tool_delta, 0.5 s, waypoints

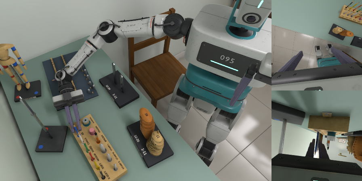R -253 795 396, 33 25 -91, 94 0 34, 16. L 330 466 283, 0 100 0, -86 0 51, 128. Base. Camera 884, 0 80 60, 100 0 0

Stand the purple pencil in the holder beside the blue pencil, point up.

R498523445483517479500 L500500500 B500500500
